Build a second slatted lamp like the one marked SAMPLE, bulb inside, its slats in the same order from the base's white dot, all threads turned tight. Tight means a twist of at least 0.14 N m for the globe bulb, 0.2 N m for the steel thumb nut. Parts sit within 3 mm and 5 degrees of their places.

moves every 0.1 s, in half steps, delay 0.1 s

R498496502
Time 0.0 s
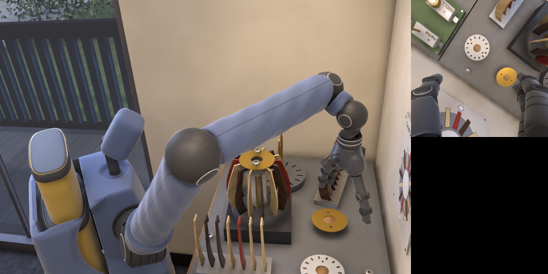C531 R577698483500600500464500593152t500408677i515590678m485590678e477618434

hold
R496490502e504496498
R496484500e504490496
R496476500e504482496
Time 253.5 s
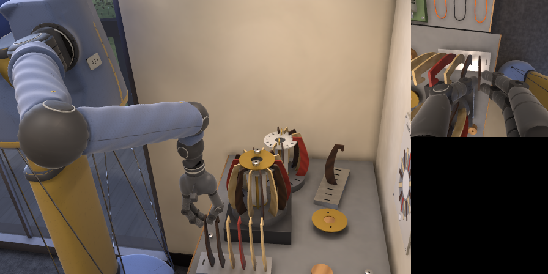C531 R474717495505600500402505519004t500486677i515513678m485511679e419585413

Rt500500499i500495500
Rt500506498i500497499m500495498
Rt500518493i500490495m500486495
Rt500527486i500482490m500479490
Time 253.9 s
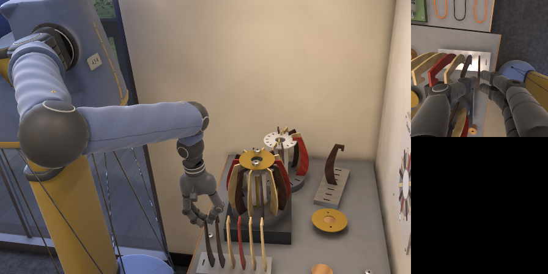C531 R474717495505600500402505519001t500486676i515510678m485509678e419585413

Rt500529484i500479489m500477489
R499486503i500479489m500477488
R499470503e488484496
R499460503m500477488
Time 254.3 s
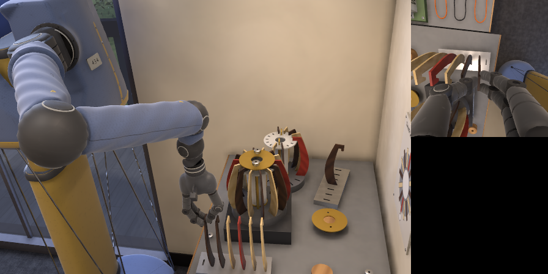C531 R474715495505600500402505519000t500488676i515509677m485509678e419585413

R497462503
R497472503
hold
hold
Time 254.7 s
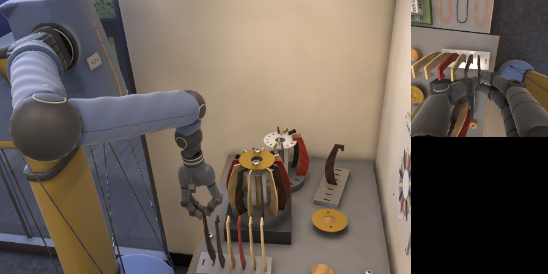C531 R474709495505600500402505519000t500488676i515509677m485508678e417581412

hold
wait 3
R497498503
hold
hold
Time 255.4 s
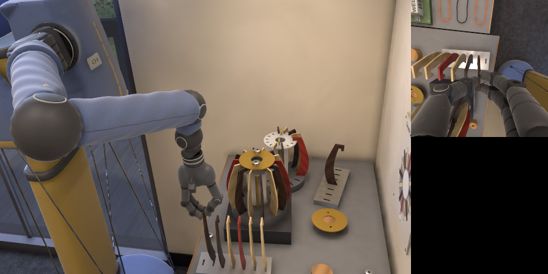C531 R474709495505600500402505519000t500488676i515509677m485508678e417581412

hold
R499472503
R499442503
R496410501e470462494
R497386503e466448495
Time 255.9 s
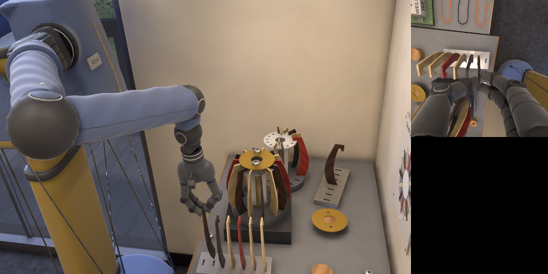C531 R474703495505600500402505519000t500488676i515509677m485508678e415579412

R497370503e465444497
R499366503e465448497
R501364502e465448497
R499366504e471448502
